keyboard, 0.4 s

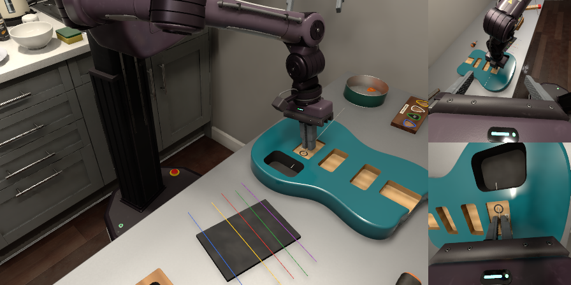R 233 567 667, 16 97 -18, -64 24 73, 6. L 245 304 879, -20 60 -78, -89 22 40, 110. Camera 622, -1 64 77, 100 1 0

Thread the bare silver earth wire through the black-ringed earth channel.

R> a16 r62 w4 i3 q2 l5 z34
